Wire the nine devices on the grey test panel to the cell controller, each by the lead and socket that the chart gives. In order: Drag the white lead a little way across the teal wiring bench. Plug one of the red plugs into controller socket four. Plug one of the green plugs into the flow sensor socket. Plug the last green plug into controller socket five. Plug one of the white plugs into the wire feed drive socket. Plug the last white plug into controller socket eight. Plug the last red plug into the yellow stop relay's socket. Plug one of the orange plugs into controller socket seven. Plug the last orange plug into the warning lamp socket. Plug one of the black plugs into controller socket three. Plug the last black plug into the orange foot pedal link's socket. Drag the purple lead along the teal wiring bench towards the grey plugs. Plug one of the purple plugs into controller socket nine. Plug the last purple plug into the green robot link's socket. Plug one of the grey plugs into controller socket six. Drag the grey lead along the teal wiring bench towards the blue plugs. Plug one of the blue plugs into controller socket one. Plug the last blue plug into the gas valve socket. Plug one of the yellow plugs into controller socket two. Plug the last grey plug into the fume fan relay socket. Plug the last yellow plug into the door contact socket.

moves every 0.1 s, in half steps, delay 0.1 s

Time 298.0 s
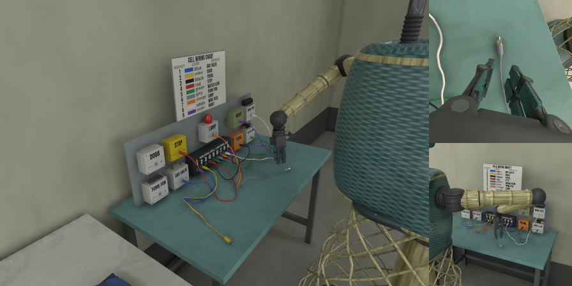C523 R586672586509600501510500401030e676556628

R521518505500472500500
R512512502500484500500
R506504500
hold
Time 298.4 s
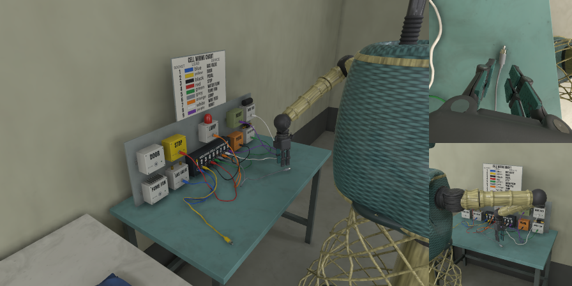C523 R590675587509600503529500404030e679557628

hold
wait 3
R498500499
hold
hold
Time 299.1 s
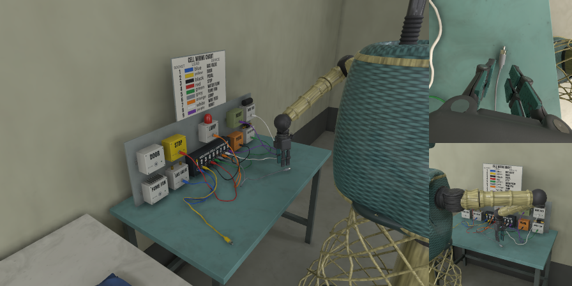C523 R590675587509600503528500404030e680557628

hold
R498510499
R498522499
R500538500
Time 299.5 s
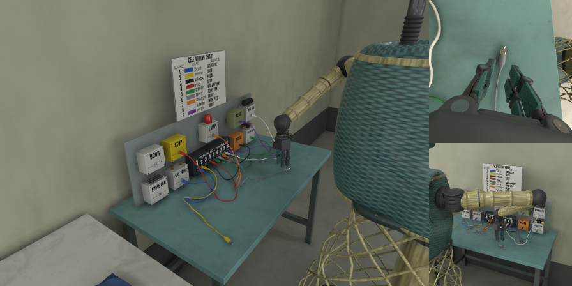C523 R590678587509600503529500404030e678558628

R499548502e483524501
R500544500e487528500
R500530500
R501514498
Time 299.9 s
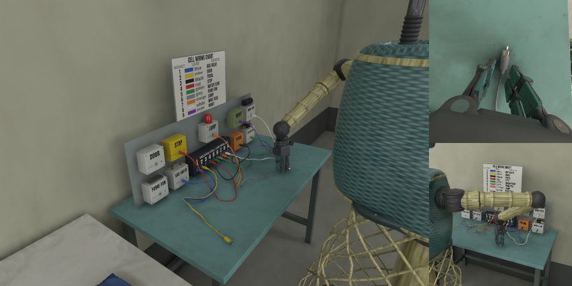C523 R590686588509600503528500404030e675561628

hold
R501504498501500498470
hold
hold
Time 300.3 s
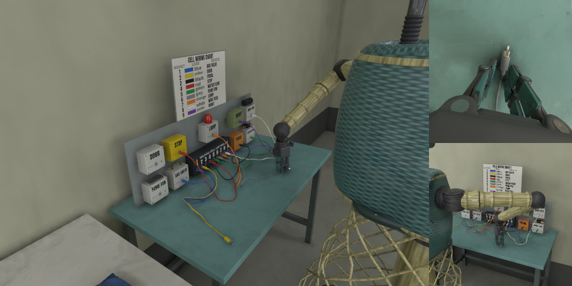C523 R590687588509600503528501404017e675562628

R501502498498500499500
hold
hold
hold
hold
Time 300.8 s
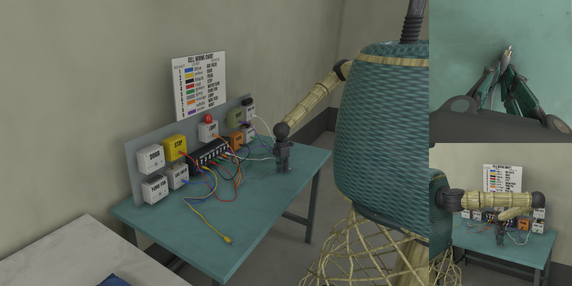C523 R590687588509600503528500404014e675562628

R501492498
R499478497
R494456494500506500500
R485438487500514500500e506476500
R463436473501532498500e480482502
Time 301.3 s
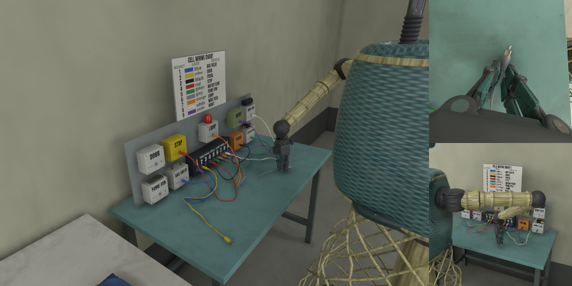C523 R589682587509600502527500404014e676560628

R441442457501552498500e450490504
R427452448501562498500e431496504
R425458447501566498500e428498501
R426460445500568500500
